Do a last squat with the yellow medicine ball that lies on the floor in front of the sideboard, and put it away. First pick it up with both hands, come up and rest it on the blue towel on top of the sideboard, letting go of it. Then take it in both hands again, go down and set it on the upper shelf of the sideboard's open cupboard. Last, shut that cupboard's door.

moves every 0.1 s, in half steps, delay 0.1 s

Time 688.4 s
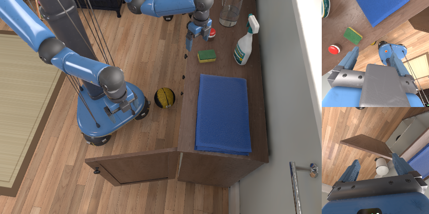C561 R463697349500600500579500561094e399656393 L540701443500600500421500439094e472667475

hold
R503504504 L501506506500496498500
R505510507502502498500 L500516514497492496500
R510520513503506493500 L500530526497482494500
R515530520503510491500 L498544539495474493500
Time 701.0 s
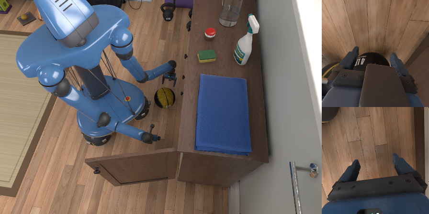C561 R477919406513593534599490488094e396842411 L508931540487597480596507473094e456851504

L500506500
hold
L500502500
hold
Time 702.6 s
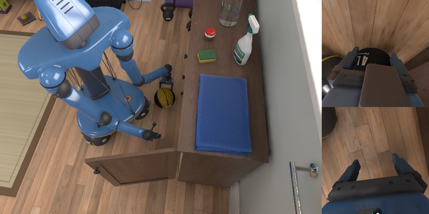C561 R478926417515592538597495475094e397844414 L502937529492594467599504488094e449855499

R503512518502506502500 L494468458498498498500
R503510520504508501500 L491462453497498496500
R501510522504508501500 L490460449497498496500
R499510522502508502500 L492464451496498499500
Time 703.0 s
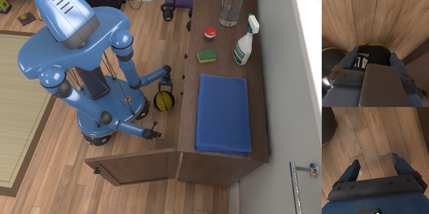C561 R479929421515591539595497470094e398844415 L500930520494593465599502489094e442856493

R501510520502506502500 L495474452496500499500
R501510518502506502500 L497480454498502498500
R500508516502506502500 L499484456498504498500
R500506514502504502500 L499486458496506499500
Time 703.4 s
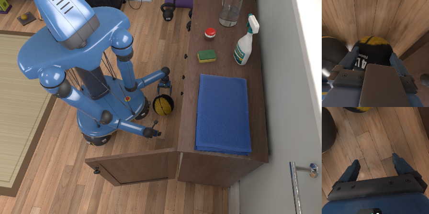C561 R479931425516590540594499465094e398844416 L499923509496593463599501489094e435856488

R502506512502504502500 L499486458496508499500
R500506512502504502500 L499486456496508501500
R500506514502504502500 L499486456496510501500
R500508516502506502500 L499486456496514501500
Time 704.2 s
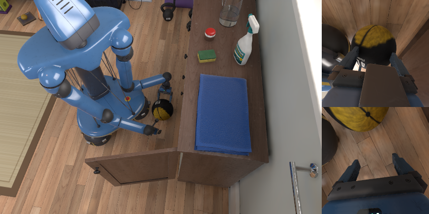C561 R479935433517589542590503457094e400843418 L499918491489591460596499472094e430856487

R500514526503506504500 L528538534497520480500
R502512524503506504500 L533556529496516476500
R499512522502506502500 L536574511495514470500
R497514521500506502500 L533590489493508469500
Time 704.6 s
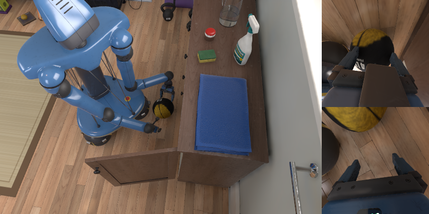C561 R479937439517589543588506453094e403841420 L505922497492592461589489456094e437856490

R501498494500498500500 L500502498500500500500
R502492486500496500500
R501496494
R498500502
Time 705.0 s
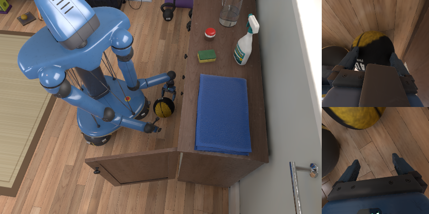C561 R479938439518589543587506452094e403842420 L507922499488592462587491451094e440856491

R500500502 L499508496
hold
L499506496
R500500500 L500504498
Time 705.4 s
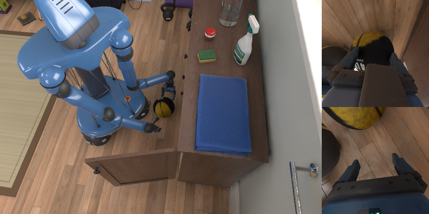C561 R479938439517589543588506452094e403841420 L506922499490592462587489452094e440856491

hold
L500502498
L498502498
L498502500
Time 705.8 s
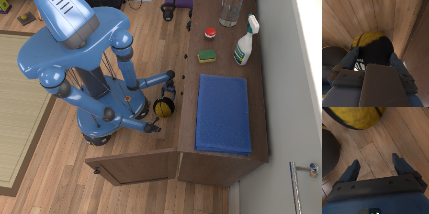C561 R479938439517589543588506452094e403841420 L506922499491592461587489452094e439856491

R500498498 L499500508499496496500
R501496496 L497500521500494498500
R501494492502500498500 L494498537502488498500
R502490488 L492498554504482497500
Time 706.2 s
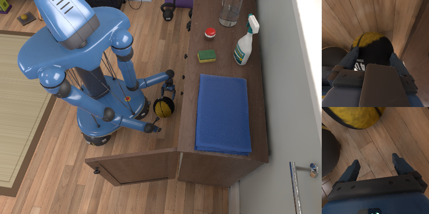C561 R479938439517589543588506452094e403841420 L506922501492592461588488454094e439856490

R502488486502502500500 L489510548502478498500
R501488484504502499500 L490528530498474500500
R500490488 L491538507496476503500
R501494492502500498500 L492538487497482505500
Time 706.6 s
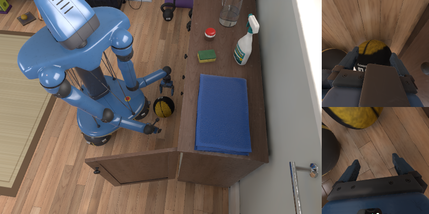C561 R480935436519588545587506451094e401842419 L504924511500592460594487469094e439856490

R501496496 L492532477497488505500
R500498498 L494522475497494505500
R500498500 L494506473495498505500
L493492471493500505500
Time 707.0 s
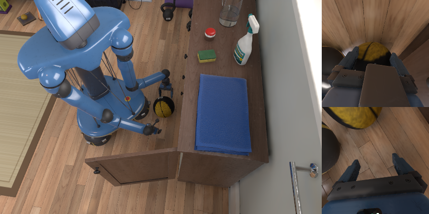C561 R480934434519587545587506451094e400843418 L502931507501591458597490479094e438856490

R500500502 L492486465493502505500
L492480463491502505500
R503500504 L491482465490502504500
R503502504 L493484469492502503500
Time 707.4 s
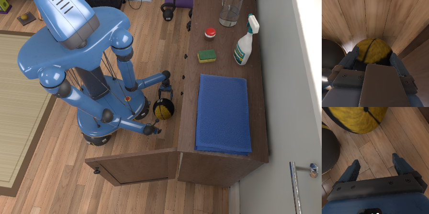C561 R480934435519587545587506451094e400843418 L501928500497588453598492479094e436856489

R501502504 L496486472494504501500
R501500506 L496488474494504499500
R501500506 L496488476494504499500
R501502504498502498500 L496490476494504499500
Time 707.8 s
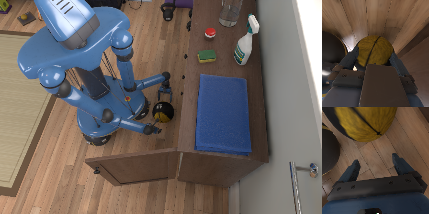C561 R480935436519587545587506451094e401843418 L500925493495586448597492477094e434856488

R501504504 L496490476494506499500
R501504506 L497490478495508497500
R501504506 L500494484495508495500
R499504508498498500500 L502500488495510493500
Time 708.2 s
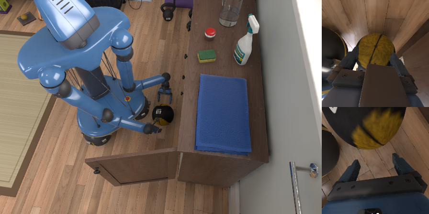C561 R480935437520587544587505451094e400843419 L499923488494584445596490473094e432856487

R499504508 L511510504498512488500
R500506510 L520522523502512486500
R501506508 L519526529502508488500
R501504506498500500500 L514520526502506490500
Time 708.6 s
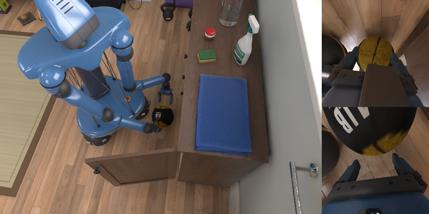C561 R480937439520588544587504451094e401842420 L501925489496583445592482465094e434856488

L509512517
hold
L500500502502500500500
hold
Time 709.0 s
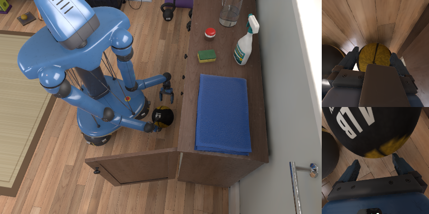C561 R480937439520588543587504451094e402842421 L503928493498584445590478462094e437856489

R500500500
R500502500500502500500 L505506495500502498500
R500504498 L512516488499504494500
R500510498498504500500 L519528477498508488500
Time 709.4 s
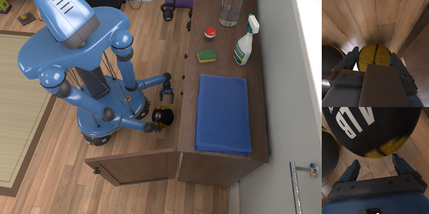C561 R480937439520588543587504451094e402842421 L504929493498584446590477462094e437856489

R501512496496506499500 L527540467500510484500
R499514496496506499500 L529542465499512482500
R499514496498506500500 L525540468500512484500
R502510500498506500500 L520534471500510486500
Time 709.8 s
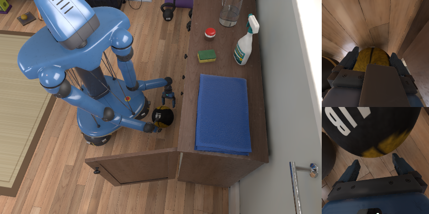C561 R480940439522589540585503448094e402842421 L509937486503583445583467455094e439856491

R503506506498506500500 L510526470500508488500
R506500513500506498500 L502512471501506494500
R512496522502506498500 L492500473
R514490524504504499500 L488490476500502500500
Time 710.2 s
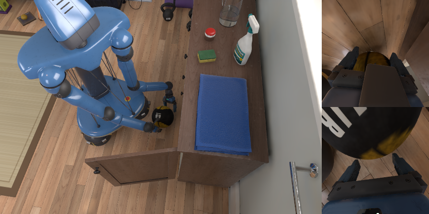C561 R481941440524589538582502444094e403841422 L511943479506583445577461450094e441856491

R513484520504502499500 L486484478498502500500
R513476520506500497500 L484478478498504502500
R518464522507500495500 L482468473495502505500
R517456516511498494500 L479462467493502509500
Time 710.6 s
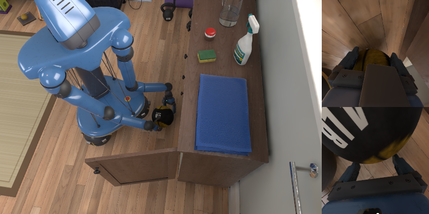C561 R482940442524589538580503441094e402842423 L510940476506585447576462447094e437856490

R517450507513498494500 L478456461492500511500
R515452506513496494500 L478458461492500511500
R515458506513498494500 L478466463492500511500
R516468512 L479480469
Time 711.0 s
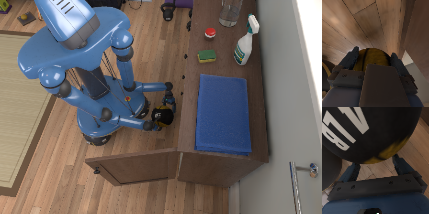C561 R482933440524588542580506441094e396845421 L510932473503586449575464445094e433856489

L482490476
hold
L483498480
hold
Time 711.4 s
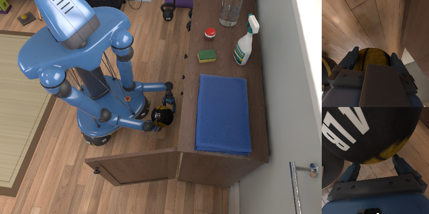C561 R482931439524587543580507440094e395846421 L509929471502586449575465444094e432856489

R517484520 L483496480
R517478520e508486501 L483490480e496490499
R517470520e510476500 L483482480e496482499
R518462522e510470500 L483476480e496474501
R518456522e509466503 L483470480e496470499
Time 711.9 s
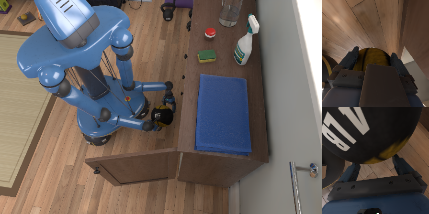C561 R482928439524587543580507441094e395844421 L509927471502586449575465444094e432854489

R518450522e508460501 L483464482e496464499
R518444522e508456501 L483458480e496460499
R517438520e504456501 L483450480e494458499
R517432520e500458502 L483444480e492458499
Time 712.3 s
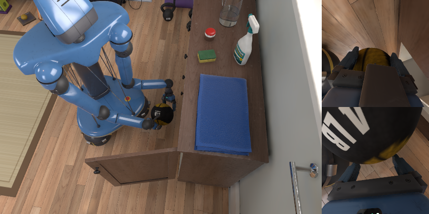C561 R482920439524587543580507440094e395836421 L509918471502586449575465444094e432846489

R517440520e504456501 L483452480e494460499
R518444522e508456501 L483458480e496460499
R518446522e508456501 L483458480e496460499
R518444522e508456501 L483458482e496460499
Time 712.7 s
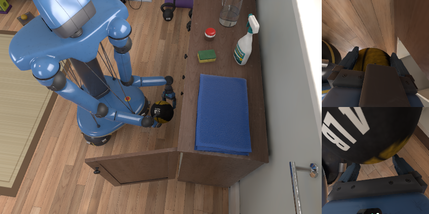C561 R482909439524587543580507440094e394828421 L509908471502586449575465444094e432837489

R517444520e508456501 L481458481e496460499
R517446520e508456501 L483460480e496460499
R517446520e508456501 L483458480e496460499
R518446522e508456501 L483458482e496460499
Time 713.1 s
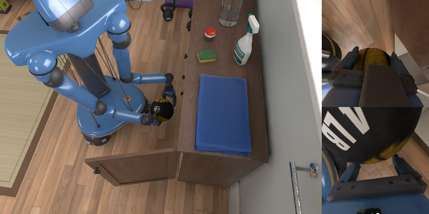C561 R482901439524587543580507440094e394819421 L509899471502586449575465444094e432828489

R518448522e508456501 L483460482e496460499
R517444520e508458501 L483458480e496460499
R517444520e508456501 L483458480e496460499
R515446520e508456501 L481458481e496460499
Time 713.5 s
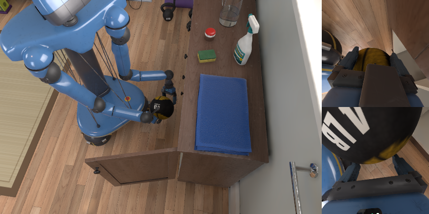C561 R482891439524587543580507440094e394810421 L509890471502586449575465444094e432819489

R515448520e510456500 L481460481e496460499
R517444520e508456501 L483456480e496460499
R518444522e508456501 L483456482e496460499
R518446522e510454502 L483460482e496460499
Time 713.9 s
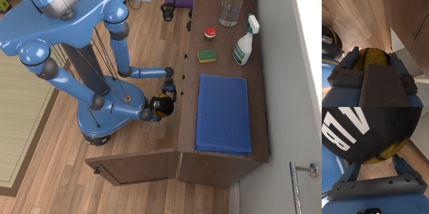C561 R482883439524587543580507440094e394801421 L509881471502586449575465444094e431810489

R517444520e508456501 L483458480e496460499
R517444520e508456501 L483458480e496460499
R515444520e508456501 L481456481e496460499
R518446522e508454501 L481458481e496458499
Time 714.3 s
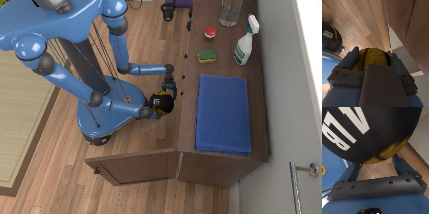C561 R482874439524587543580507440094e394792421 L509872471502586449575465444094e432801489

R518446522e510454500 L483458480e496458499
R518444522e508456501 L483458480e496460499
R517444520e508456501 L483458480e496460499
R515444520e508456501 L481456481e496460499
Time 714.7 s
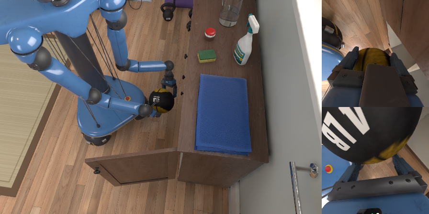C561 R482865439524587543580507440094e394782421 L509863471502586449575465444094e432792489

R516444522e508454501 L481458483e496458499
R518442522e508454501 L481456483e496458499
R517444520e510454500 L483456480e496458499
R517444520e508454501 L483456480e496458499
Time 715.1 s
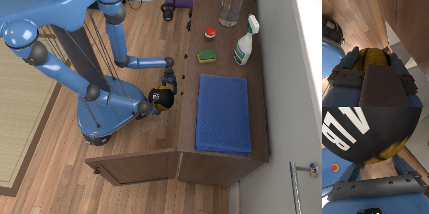C561 R482855439524587543580507440094e394773421 L509854471502586449575465444094e432783489

R517444520e508454501 L483456480e496458499
R517444520e508454501 L481458481e496460499
R515448520e510454500 L481462481e496460501
R516456522e514452502 L481468483e500460500
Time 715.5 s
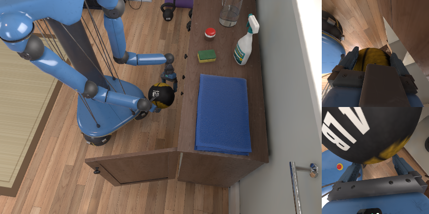C561 R482846439524587543580507441094e394764421 L509845471502586449575465444094e432774489

R518464522e514462502 L483476482e498468500
R517470520e510478500 L483484480e496482501
R517476520e506490501 L483490480e496492499
hold
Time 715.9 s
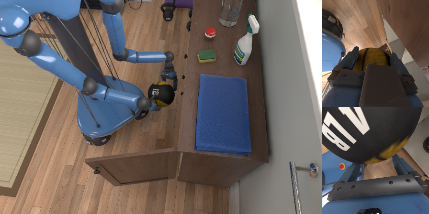C561 R482842439524587543580507440094e395757421 L509841471502586449575465444094e432767489

hold
R517472516 L482484474
R515460508507500493500 L483472466489502508500
R512444498507504491500 L482456452487506508500
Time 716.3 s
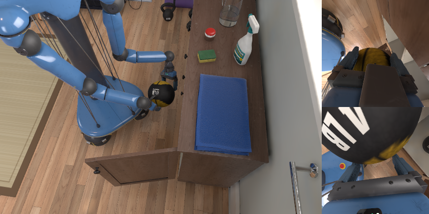C561 R482840438524587543580507440094e395757421 L509839470502586449575465444094e432767489

R510428488506506489500 L483440442485508506500
R507410481504508489500 L480424434485510506500
R503400477502510490500 L477414429483512507500
R504394473500510486500 L476408427482512503500
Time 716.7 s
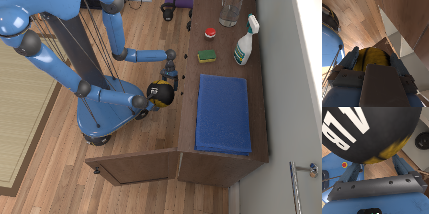C561 R480826431529587539576504435094e386761420 L509825461498584446570463439094e431767490

R506394473498508484500 L476406427482510501500
R506392473497506482500 L473404429480510499500
R506392475495504481500 L471402432477510497500
R506392475493504479500 L471400434477508495500
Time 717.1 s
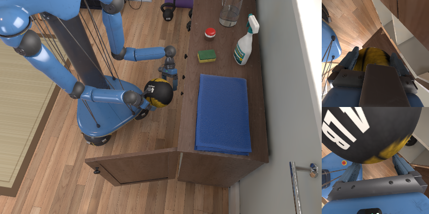C561 R476806421537588531571495429094e378763420 L508805449499580439564454438094e430766491

R508390474492502477500 L472398436477508495500
R512390476492500477500 L474398437477508494500
R517390477490500475500 L478398439477508494500
R521388477490500475500 L482396438474510492500
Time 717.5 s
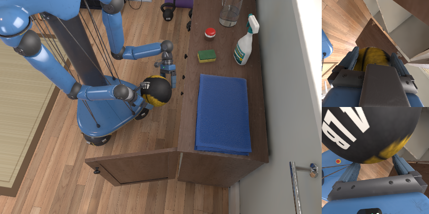C561 R474785411547586520567480429094e375764419 L507784438504572431556441442094e429766492

R525388478490500475500 L487396439476510492500
R531390479490500475500 L493394440476510492500
R539390478490500475500 L499396441476510492500
R547392477490498477500 L507398440478510491500
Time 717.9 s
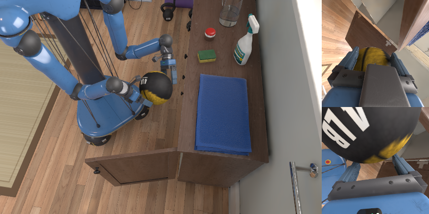C561 R476763402557582509562464431094e380763417 L509762428509562422548429449094e436767491

R555396477490498477500 L515400441480508491500
R565400478490498477500 L526404443480506489500
R576406478490496477500 L534408444482506489500
R585416477493494479500 L544416447484504490500
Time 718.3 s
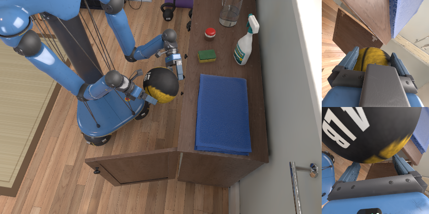C561 R485744393565576499558450435094e392757412 L518742419515552416540419457094e451766487

R594424477493494481500 L553428447484502490500
R600434478493494483500 L561438448485502492500
R604442480495494483500 L565444449487500492500
R606452481495494483500 L567454451489498492500
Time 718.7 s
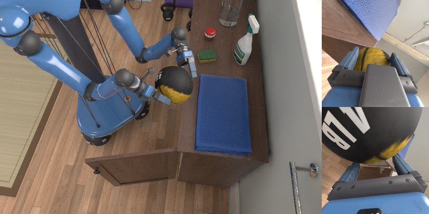C561 R503731383570571494555441441094e406747406 L535729411523544413534413464094e468762480

R608458481496494484500 L569460451489498492500
R608464481496494484500 L571466450489498494500
R608470481498494484500 L571472450489498494500
R605478484498494484500 L569480451491498493500
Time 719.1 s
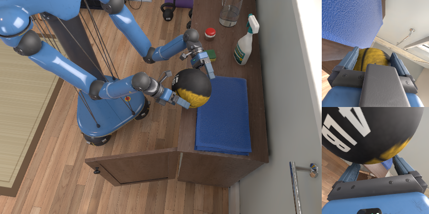C561 R524726374574566491552434446094e418736402 L555723403532539414528409470094e480756475

R597484487498494486500 L564486454491498493500
R588490492498496486500 L556494459491498495500
R579496498500496488500 L549500462491498495500
R565502502500496490500 L535506466493498497500
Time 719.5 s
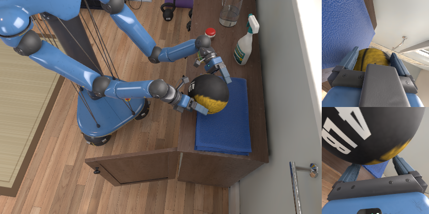C561 R543728366577563489550430449094e427723398 L573724396540534415524407473094e488750471

R554506506500496490500 L523508468493500497500
R542508510 L514512472494502499500
R532506513503496491500 L506510477494502501500
R527504516 L499508480494502501500
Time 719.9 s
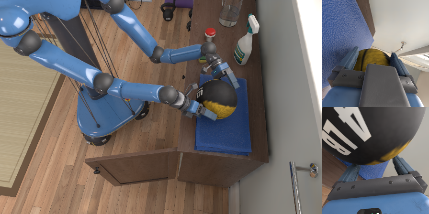C561 R552734363578561487548428451094e431713397 L582729393544533417521406475094e490748469

R521502519501498492500 L495506481494502501500
R517498518 L493504483
R515496516 L494502487494504503500
R507494507501496496500 L499498496
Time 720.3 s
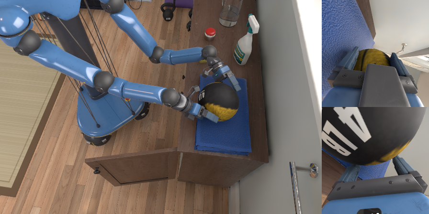C561 R554737362579560486547427451094e433710397 L584732392546531417520405475094e490748469

R497494496 L507496507497502505500
R487496480500498498500 L518494522498498502500
R479498467498498500500 L524492537500496502500
R477500469496498501500 L520496535502496502500
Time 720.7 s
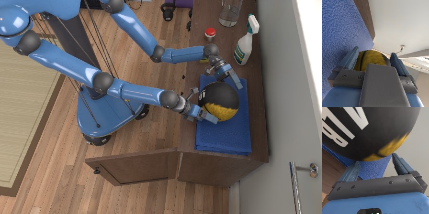C561 R553737359579559487547426452094e432711396 L587732395547531417522405476094e491747470

R482502474496500503500 L516496528
R490500487 L510498515
R497498496
hold
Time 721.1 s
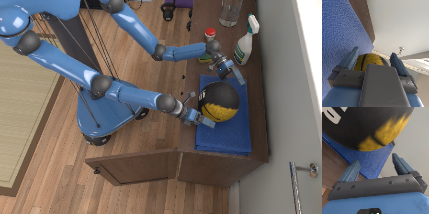C561 R549737355579560486549426454094e430713393 L590732400547532418522406476094e493746472

hold
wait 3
L498496500
hold
L500498500
